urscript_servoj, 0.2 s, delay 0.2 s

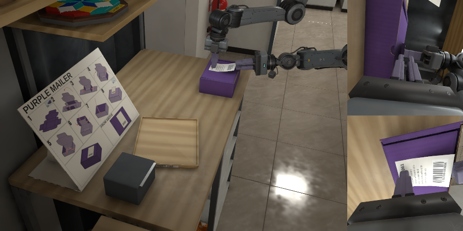R joints 15 -4 -13 80 -22 -95 -34, 502 -103 83, 3 -1 -100, -93 35 -3, 0. L joints 1 -2 -75 67 67 0 -72, 400 -69 96, 99 -10 -13, 13 -5 99, 12. Torso joints 641. Base. Camera 757 1249 771, -5 -81 -58, -100 5 1
servoj([0.2589, -0.0777, -0.2280, 1.4046, -0.3768, -1.6570, -0.5932]) # right
rq_move(255) # right
servoj([0.0099, -0.0332, -1.3050, 1.1666, 1.1769, 0.0035, -1.2620]) # left
rq_move(222) # left
set_torso([0.641])
set_base([0.000, 0.000, 0.0000])

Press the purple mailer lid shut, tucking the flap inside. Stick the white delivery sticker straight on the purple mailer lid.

servoj([0.2595, -0.0729, -0.2348, 1.3869, -0.3739, -1.6385, -0.5895]) # right
servoj([-0.1114, 0.0838, -1.3203, 1.3931, 1.2122, 0.0435, -1.3682]) # left
set_base([0.000, 0.000, -0.0001])
